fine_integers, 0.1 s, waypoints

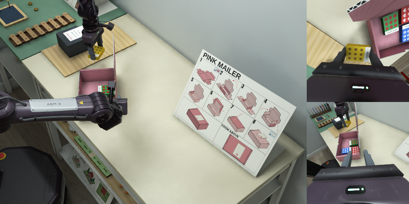R 573 -154 1008, 2 87 -50, 100 -4 -3, 36. L 500 231 913, 6 -3 -100, -41 -91 0, 68. Base. Camera 649 -1207 2090, 5 69 -73, 100 -7 0
57329,-15412,100814,-16224,-15325,-9099,3608,50016,23136,91265,30555,-6492,1078,6801,0,0,0

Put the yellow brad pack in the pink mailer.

57312,-15435,100822,-16230,-15331,-9094,3608,49177,20210,91244,31026,-4078,1072,5418,11,-8,-2
